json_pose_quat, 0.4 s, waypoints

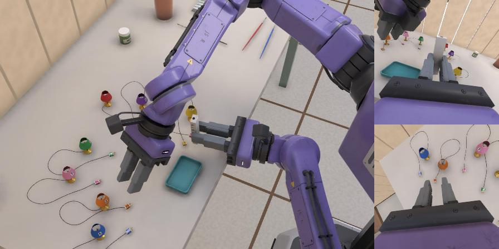R 570 -229 65, 52 26 -81, 37 -93 -6, 26. L 400 -292 72, 80 -60 -3, -59 -80 11, 19. Camera 590 196 774, -20 -58 -79, -94 33 -1
{"right": {"position": [0.570, -0.229, 0.065], "rotation": [0.087, -0.936, -0.169, -0.296], "gripper": 0.026}, "left": {"position": [0.400, -0.292, 0.072], "rotation": [0.256, 0.692, -0.186, 0.649], "gripper": 0.019}}

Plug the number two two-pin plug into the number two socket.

{"right": {"position": [0.578, -0.212, 0.045], "rotation": [0.119, -0.880, -0.281, -0.363]}, "left": {"gripper": 0.000}}
